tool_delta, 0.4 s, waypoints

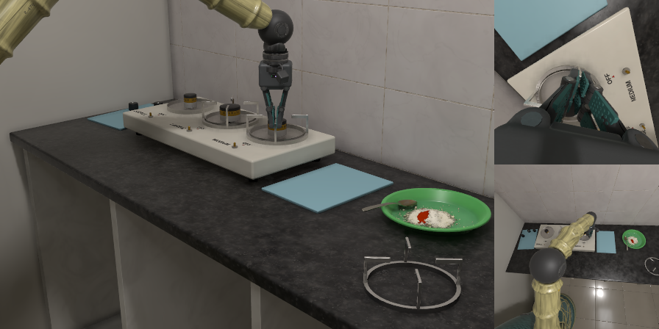R 62 464 1632, -1 100 1, -100 -1 10, 5. Base. Camera 597, -1 34 94, 100 2 0

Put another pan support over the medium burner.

R500499502500500500512 B500500500
